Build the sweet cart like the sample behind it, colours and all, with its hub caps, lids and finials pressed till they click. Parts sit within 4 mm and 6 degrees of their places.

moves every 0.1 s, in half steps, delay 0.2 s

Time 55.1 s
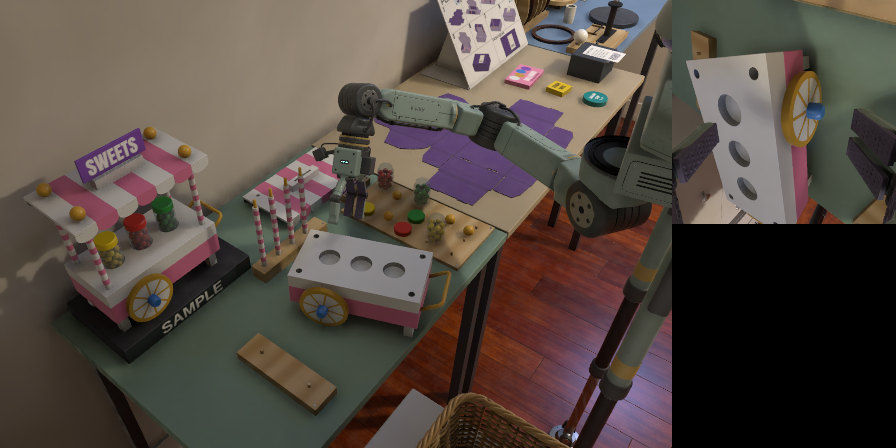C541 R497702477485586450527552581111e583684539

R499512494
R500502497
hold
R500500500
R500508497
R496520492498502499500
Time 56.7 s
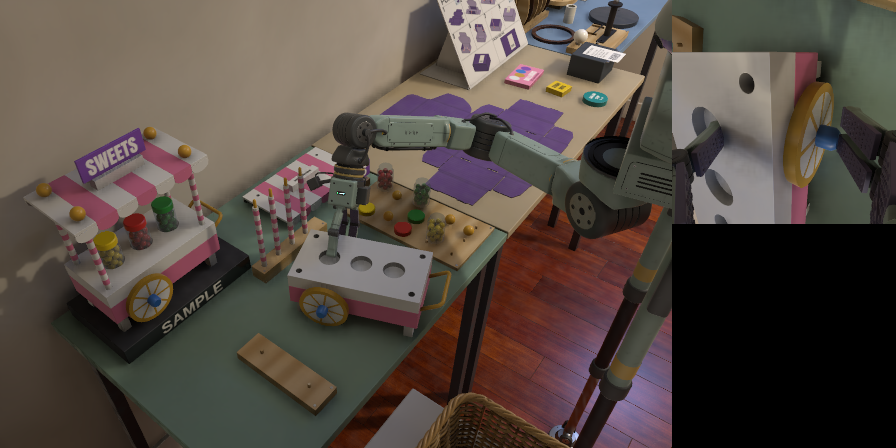C541 R495712471485586451526551582097e581689538

hold
R500504500500500500510
R500504500498500499509
hold
hold
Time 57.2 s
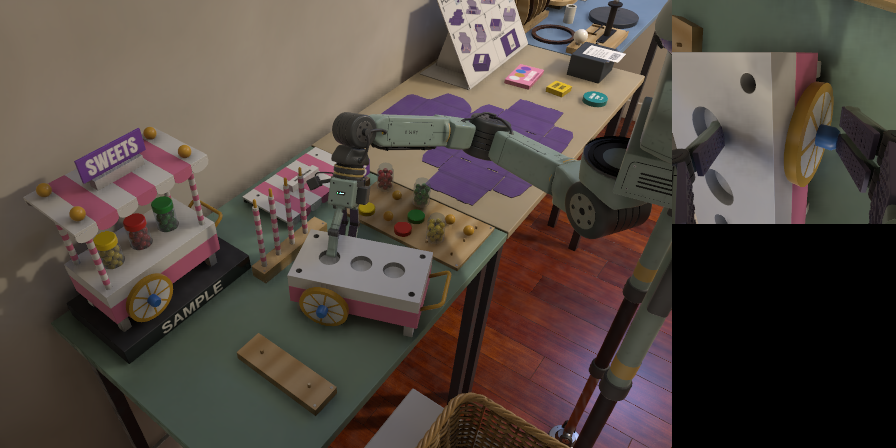C541 R495712471485586452526550583098e581689537

R500494503
R503484510
R505468516502500501500
R510450520504500501500
R518436516511500498500
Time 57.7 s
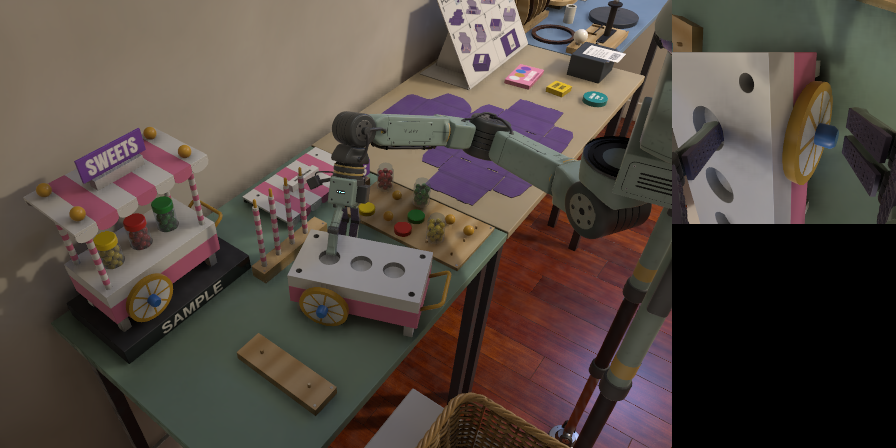C541 R495710473485586451526551582105e582687538

R531430495526500492500
R539432469541500485461
R542442452549500484500
R541458446551498485500e451372452
R534488456541498488500e464394454
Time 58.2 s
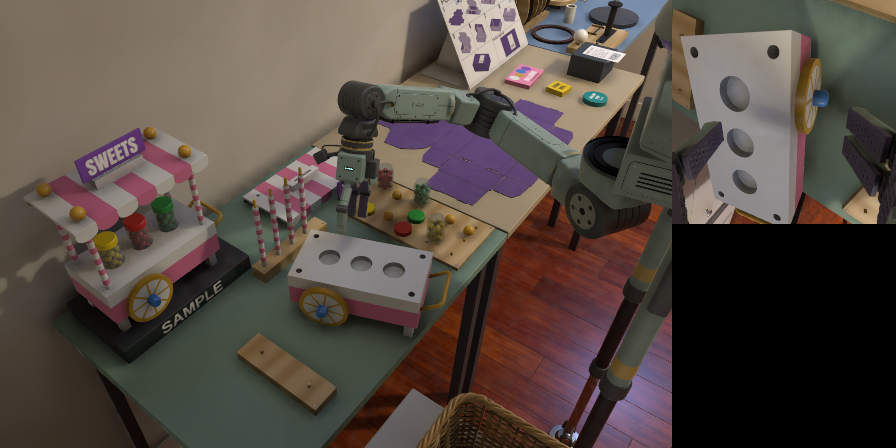C541 R503692471492596472529529591105e576663535

R522514469529500491500e474436464
R512530484514500495500e483484483
R504530495504500498500
R502518501
hold
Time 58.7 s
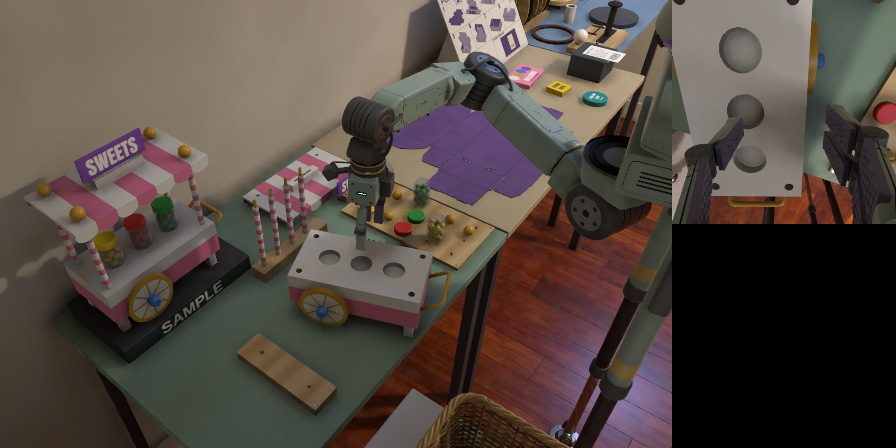C541 R509693462500600500530500595066e569649528

hold
R498516499
R497530500
R497536500
R500532500500500500460
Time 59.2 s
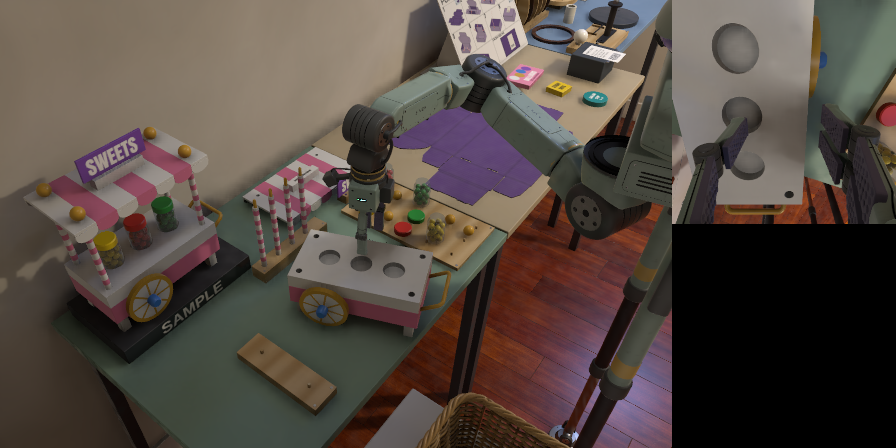C541 R509697462500600500530500595066e569651528

R500520500500500500460
R500508500500500500460
R500502500500500500460
R500500500500500500460
R500500497500500500490
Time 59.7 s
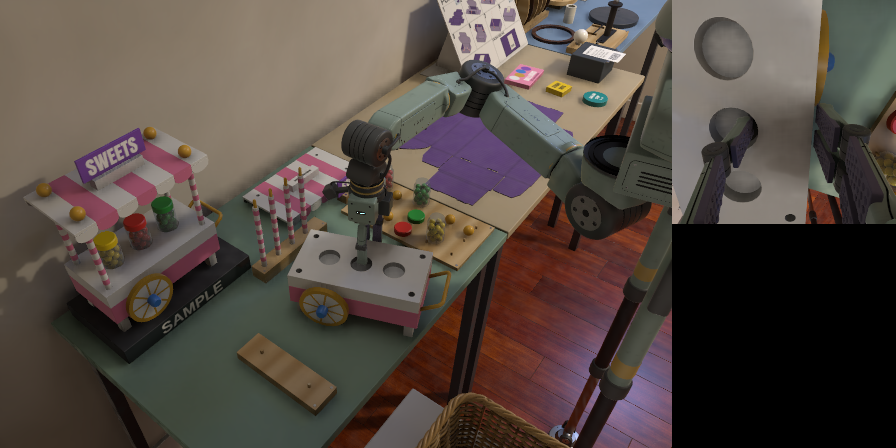C541 R509703462500600501530499595049e569652529

R500500497500500500490
R501500498500500500490
hold
hold
R496500499500488500500
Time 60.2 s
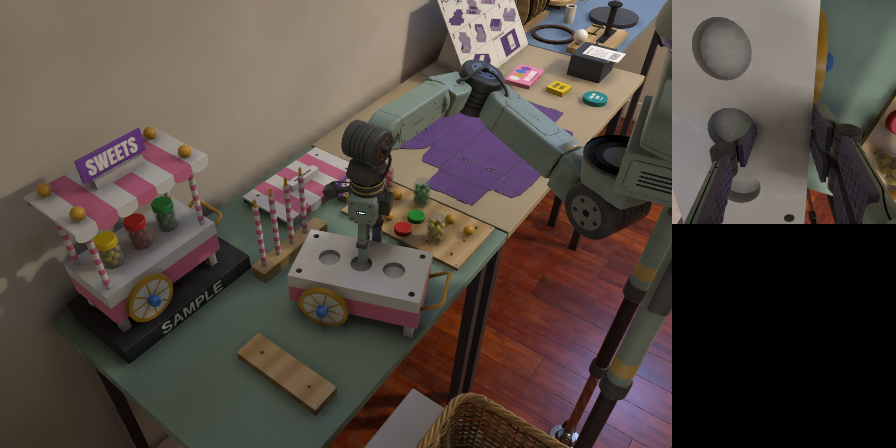C541 R509703463500600501530499595048e569652529

R488500499500470500500
R480500498498444499500
R472500497498426499500
R470500493498416499500
R469500488498410499500
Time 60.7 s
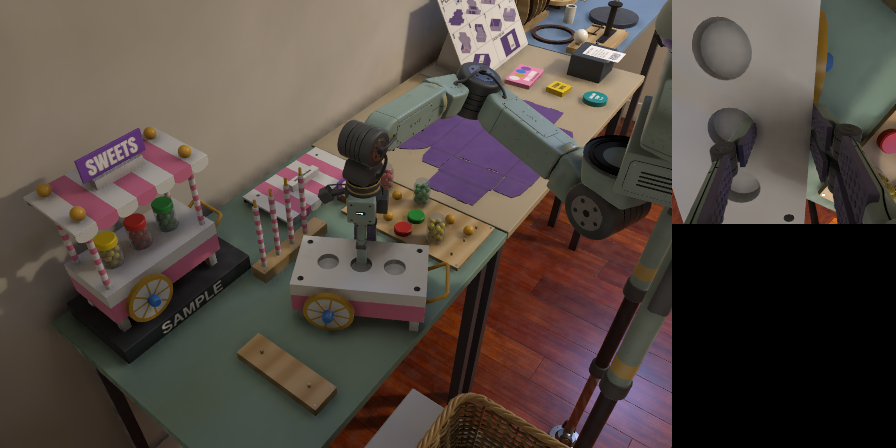C541 R506703462500600501501499600048e566655527

R473500483497414500500e480492480
R477500481497420500500e483490483
R483500483497438500500e483500485
R489500487500464500500
R495500494500482500500
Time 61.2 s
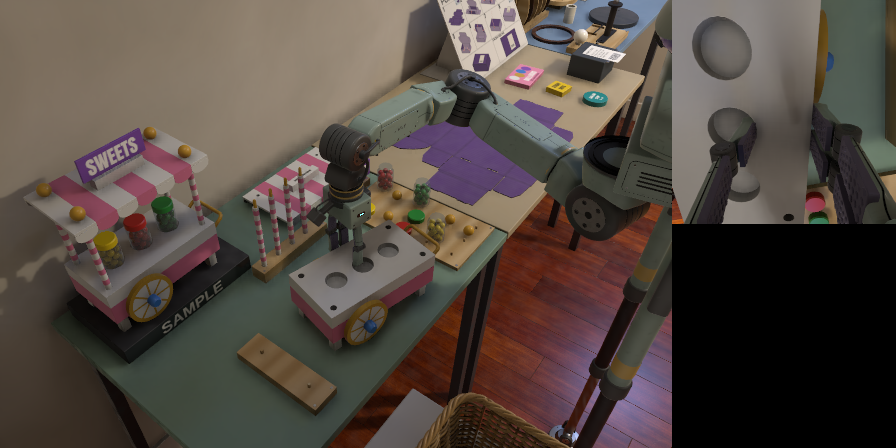C541 R499703459500600501429500570048e560655522

hold
hold
R500500500500498500500
R500500500500500500516
hold
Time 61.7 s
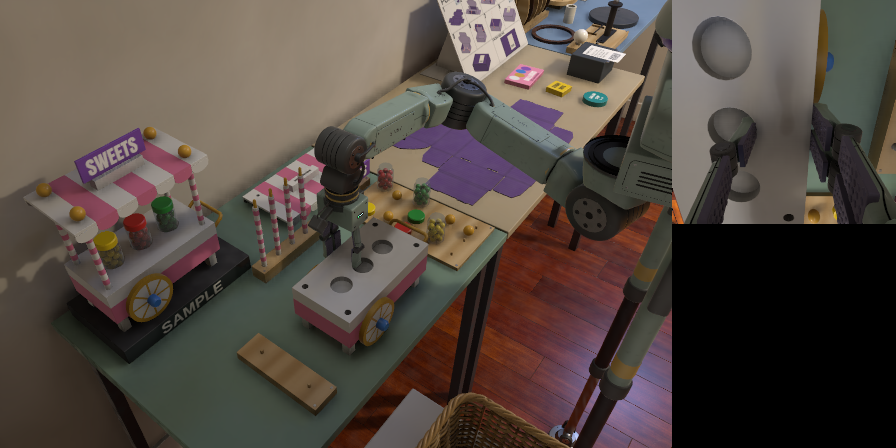C541 R498703458500600501422500563048e559655522

hold
hold
hold
hold
R500498500
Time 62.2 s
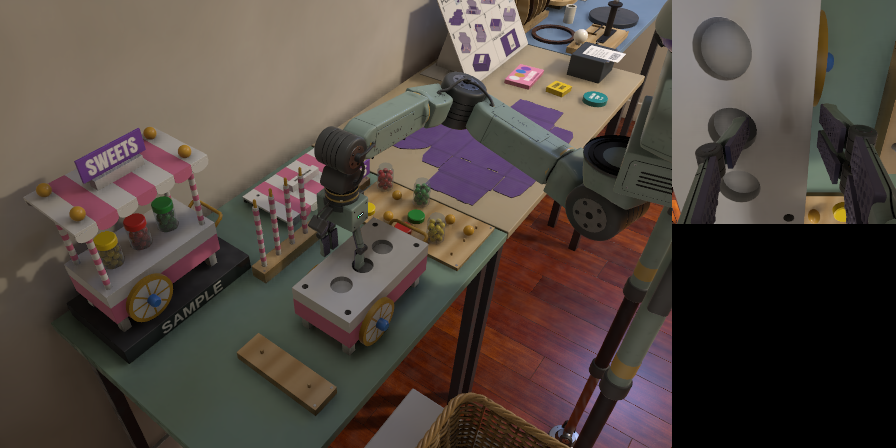C541 R498702458500600501422500563064e559655522

R500484500
R502466501
R513442509
R529426521
R556436543e564444531
R582456561e591456551
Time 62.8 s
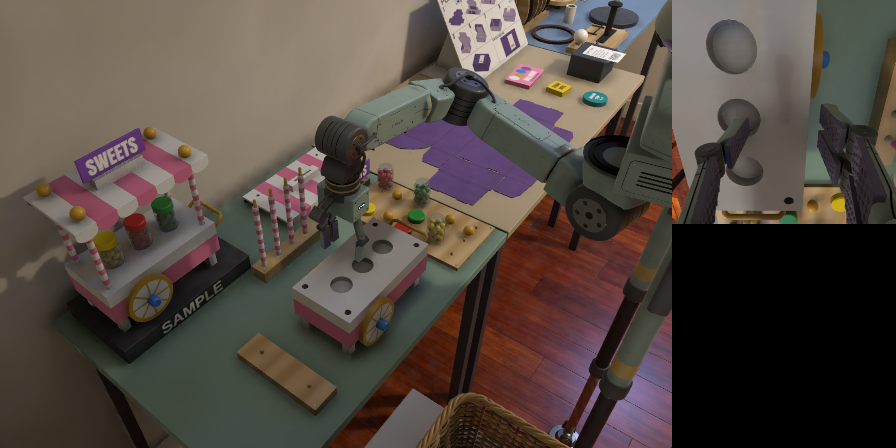C541 R499693459500600501422500563064e562650523

R598478573e604484561
R603496577498502499490e610510562
R603510577
R604520578e632506546
R603534577e639508536
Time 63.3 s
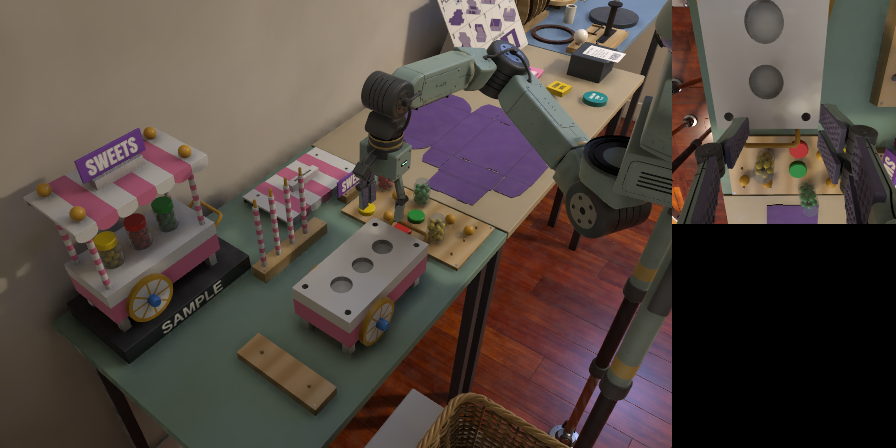C541 R523685476499600500423499563062e591647538

R597546570e632524526
R577566558500502497500e618518514
R556580543e589522507
R531566522e545526506
R511548508
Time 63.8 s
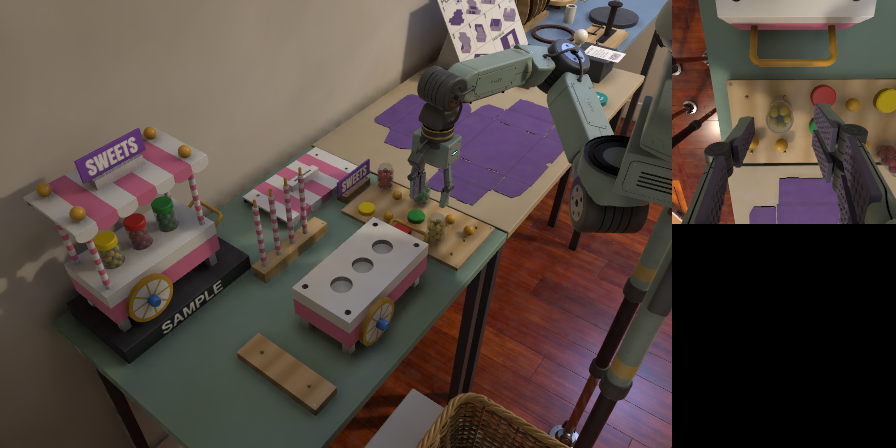C541 R547698495500600500423500564054e623651544

R502524501
hold
hold
hold
R500508500500498500500
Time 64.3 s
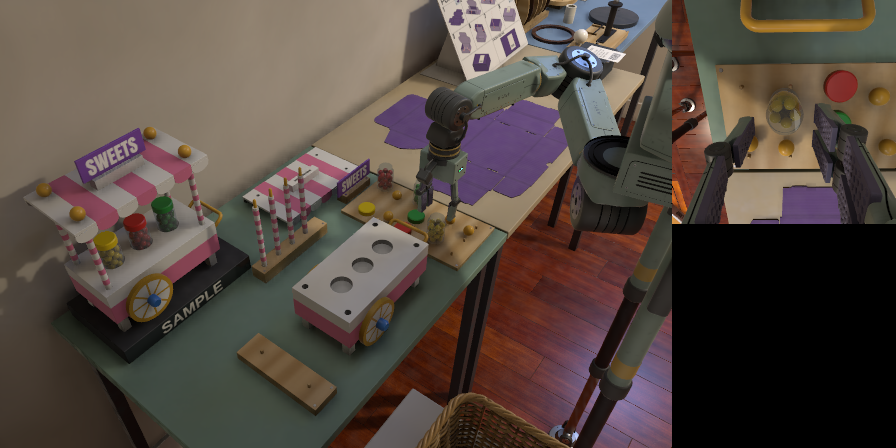C541 R550707497500600500423500564054e625654545

R500518503502496501500
R500532503
R502540501
R500536500
R500524500499500502460
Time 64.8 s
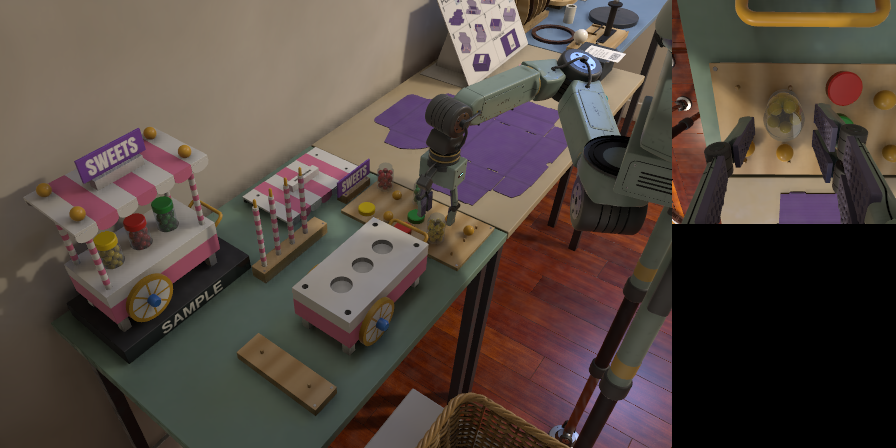C541 R550713497500600501422500563054e626657546

R500512500500500500460
R500504500500500500460
R500502500500500500460
R500500500500500500460
R500500500500500500490
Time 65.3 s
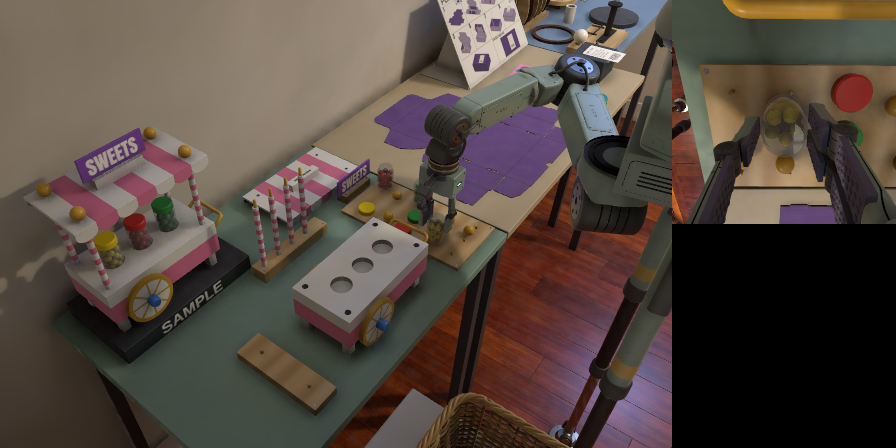C541 R550716497500600500422500563041e626659546

R500500500500500500490
R500500500500500500490
hold
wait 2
R500484500
R496462499
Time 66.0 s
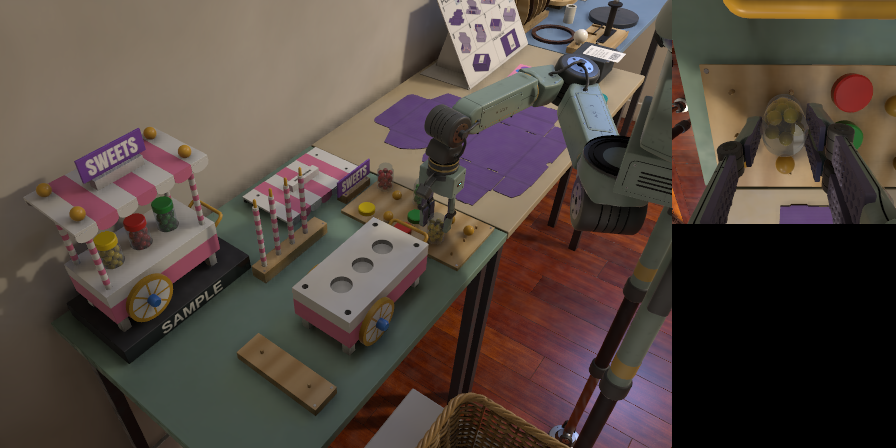C541 R550716497500600500422500563040e626659546

R480432493
R461410486
R439404478
R423412467
R410428450
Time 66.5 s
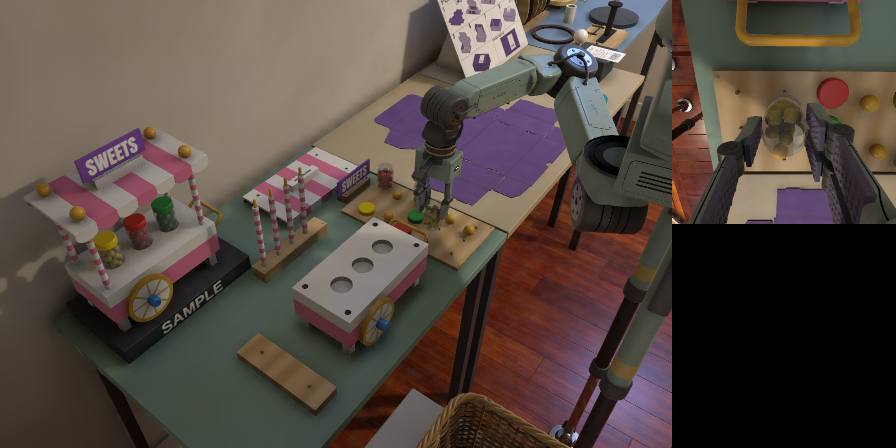C541 R544700495500600500422500563040e617649544

R405446436
R407466420
R414484408
R419496397
R429502394e388514444
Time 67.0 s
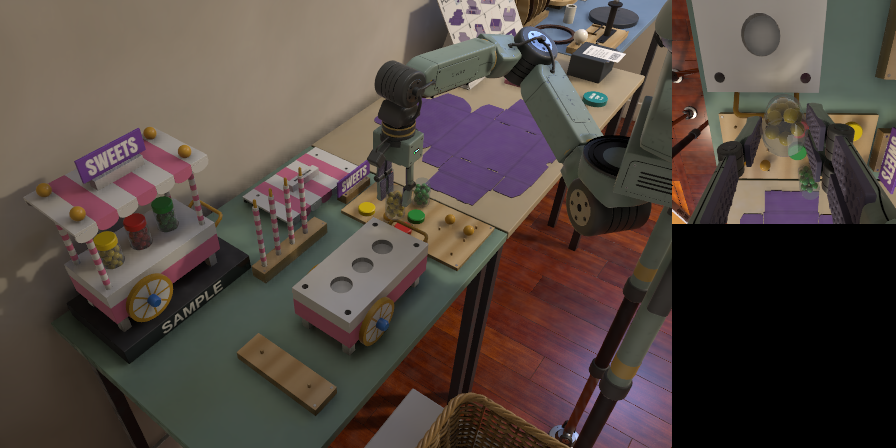C541 R520685478501600500422500563040e586637532

R435506389e390524438
R439510387e402510427
R446508394
R457508412
R471512442
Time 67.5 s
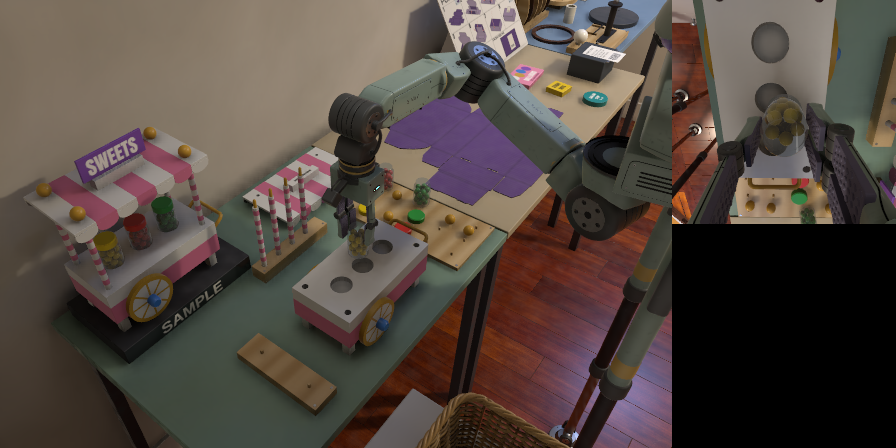C541 R502686448501600501422500563040e559638513

R486516472
R494512491
hold
hold
hold
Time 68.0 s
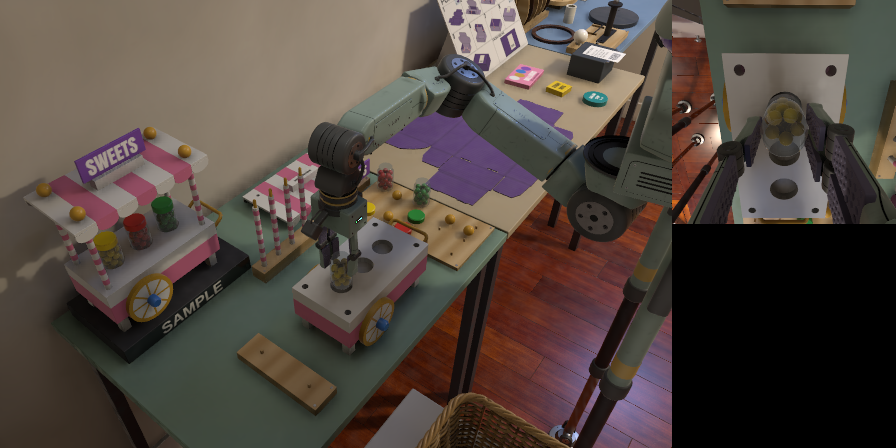C541 R496688437500600500422500563040e553639507

R502502501
R500506503
R499508502
R499508502
R500510500
R500510500
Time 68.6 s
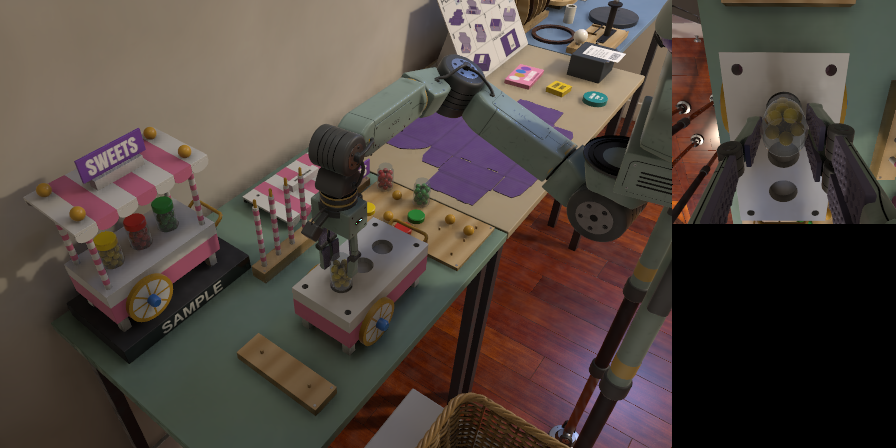C541 R496690438500600500422500563040e553640507

R500510500
R500510500
R500510500
R500508500
R500506500
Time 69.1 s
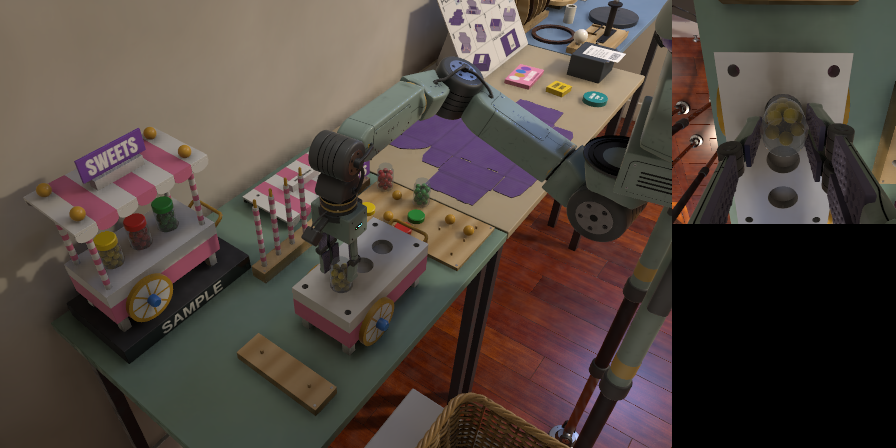C541 R496692438500600500422500563040e552641508

hold
hold
R500504500500500500511
hold
hold
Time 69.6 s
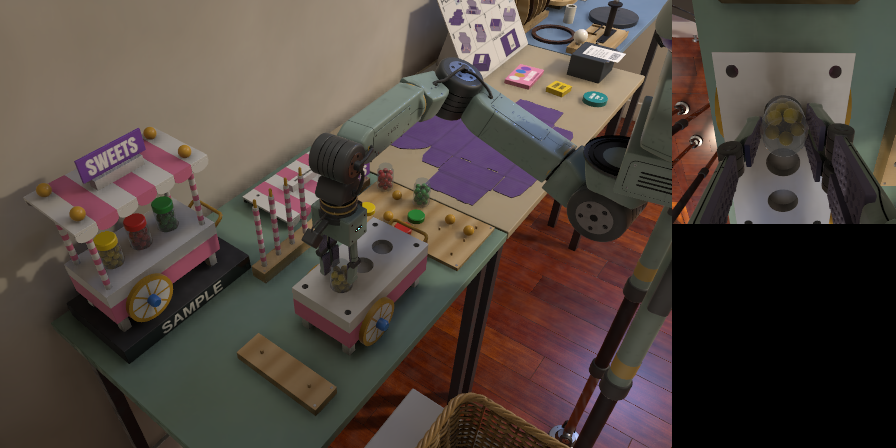C541 R496693438500600500422500563040e552641508

hold
R500492500
R500478500
R502458501500500500503
R502442501
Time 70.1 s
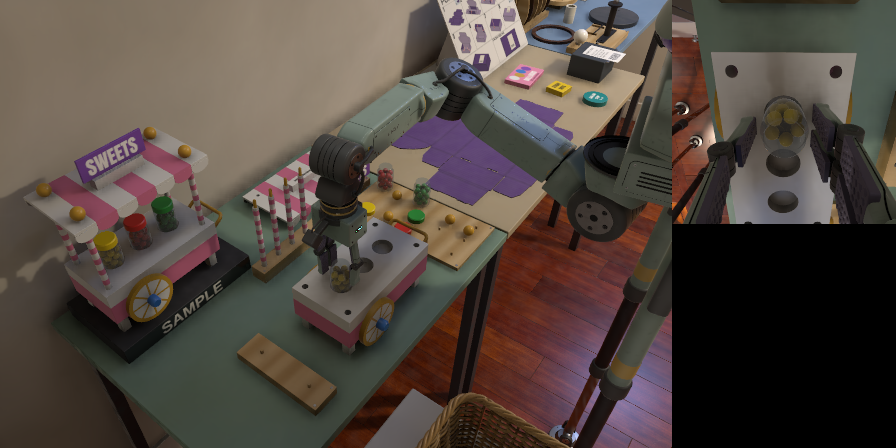C541 R496693438500600500422500563051e553640508

R503440520
R507446545
R512466575
R519490600
R520510613
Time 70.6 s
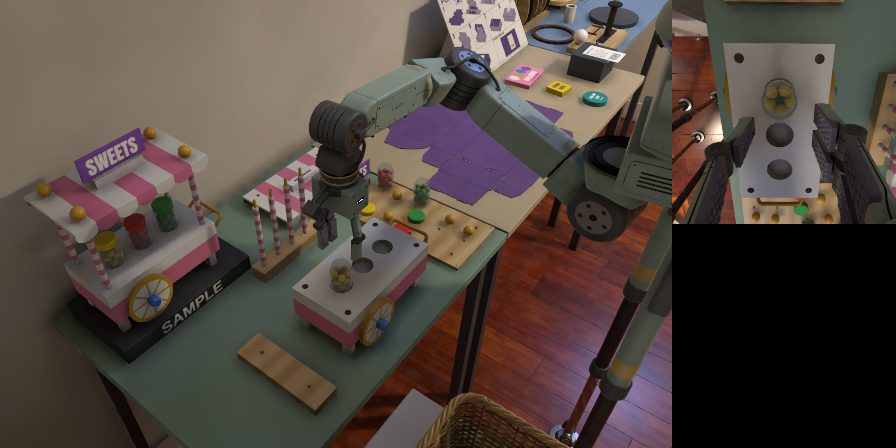C541 R497678445499600500422499563054e559635512

R521522614
R522532617
R520536613
R520540613
R519542610
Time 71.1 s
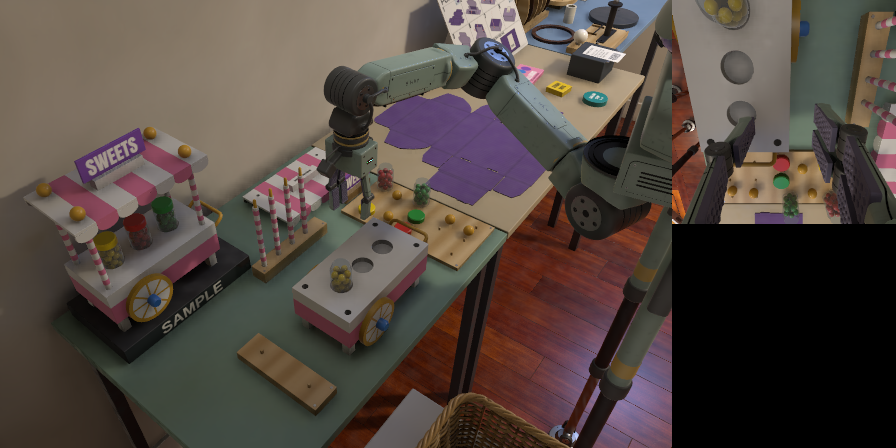C541 R503683475499600500422500563054e576642529

R519548610
R520552608
R520560606
R517566599
R515574582
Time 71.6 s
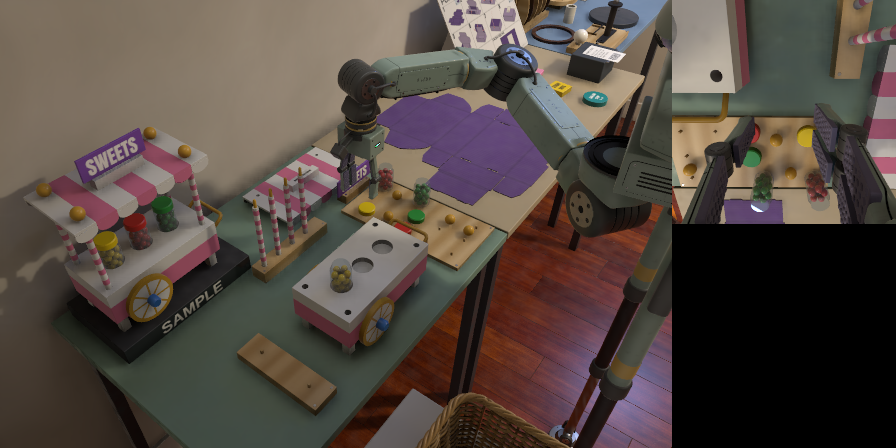C541 R508696505500600500422500563054e592652540

R512582563
R508574540
R503552517
R500528503
R501512498
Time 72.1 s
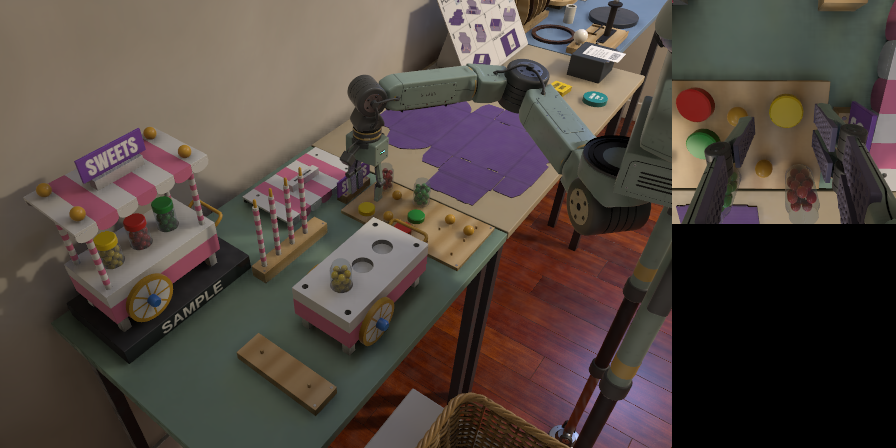C541 R511716523500600500422500563054e599662544

hold
hold
hold
R497514500
R497528500498500499500
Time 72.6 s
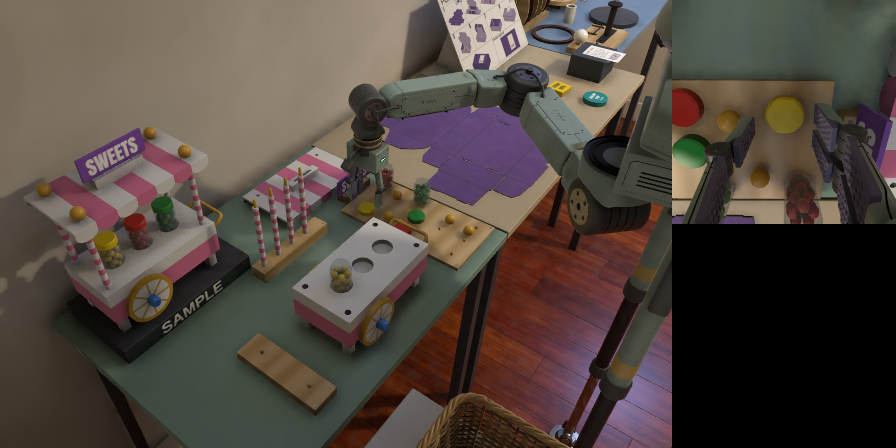C541 R512718523500600500422500563054e599663544

R499536502
R499534502500500500460
R500522500500500500460
R501508498500500500460
R500500500500500500460
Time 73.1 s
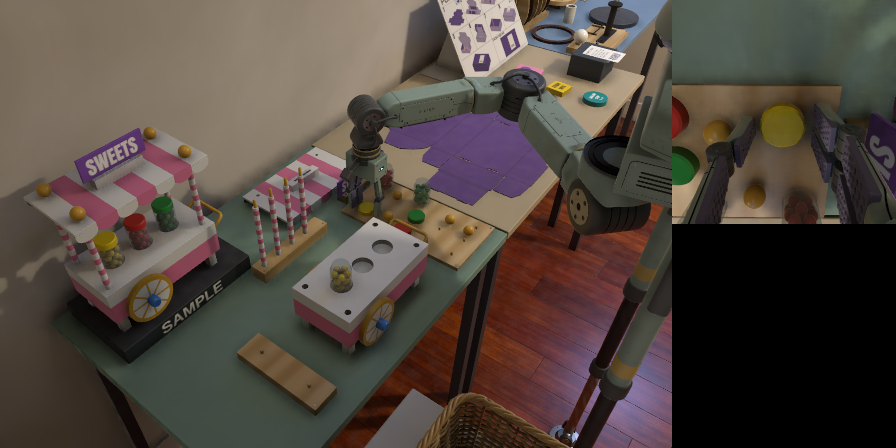C541 R511726523500600500422501563047e599666545

R500500500500500500490
R500500500500500500490
R500500500500500500490
hold
hold
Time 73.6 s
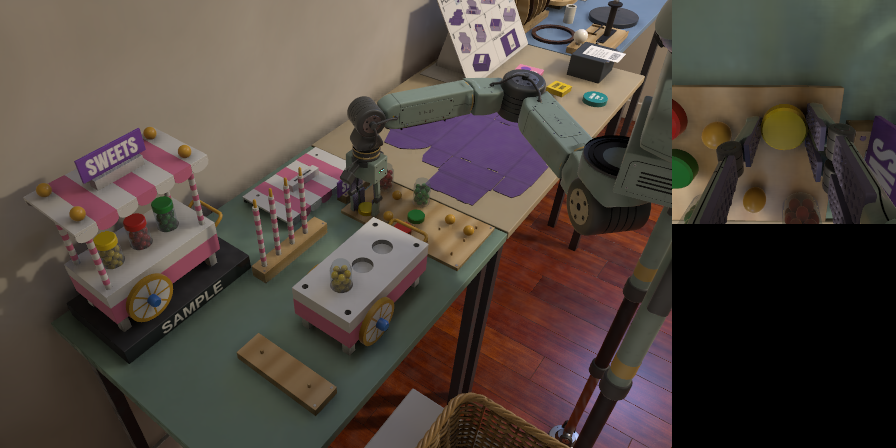C541 R511726523500600500422501563040e599666545

hold
R500484500
R500464497
R497436480e489474495
R492416460
R488410435
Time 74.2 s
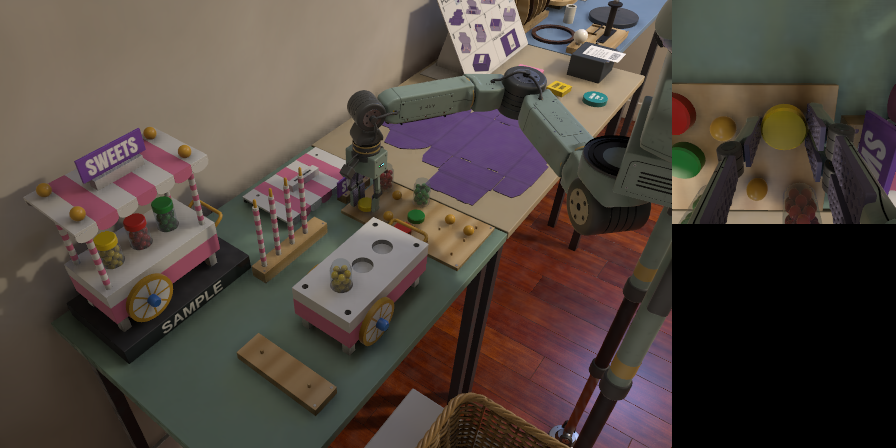C541 R511718522500600499422500563040e598663544

R484414412
R483424401
R482430396
R480440394
R480442392
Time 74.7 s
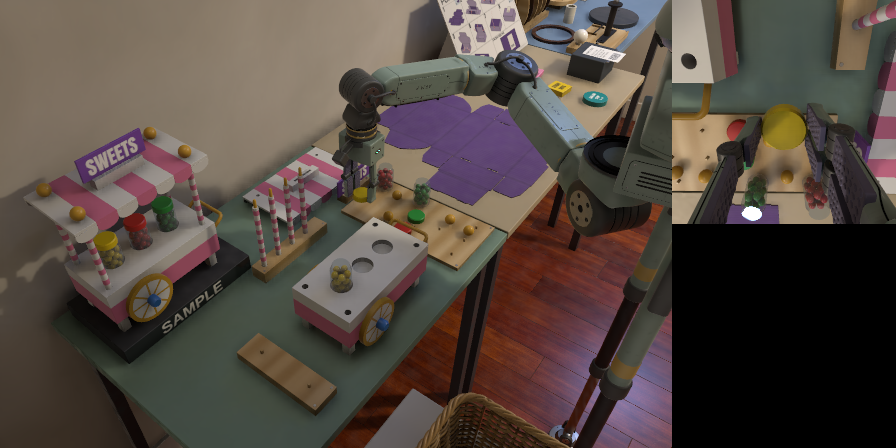C541 R507696498500600500422500563040e586650538

R481446390
R480448387
R480454384
R478458383
R478466380
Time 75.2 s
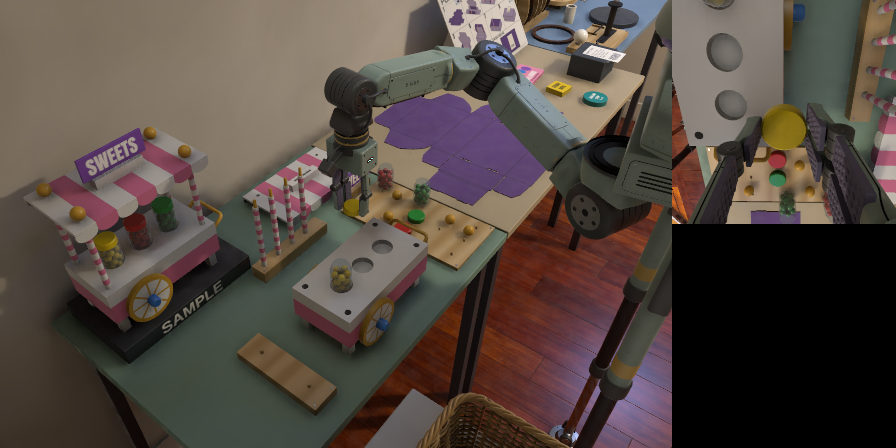C541 R501681468501600500422500563040e569640524

R480480384
R484504399
R487528426
R492538457
R497536483
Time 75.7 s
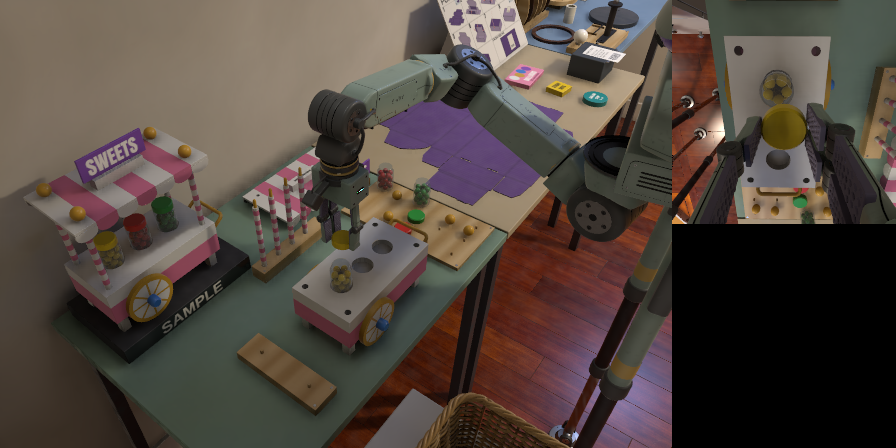C541 R497679440501600500422500563040e554636507

R500522497
hold
hold
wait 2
R499500502503500500500
R498500503504500498500
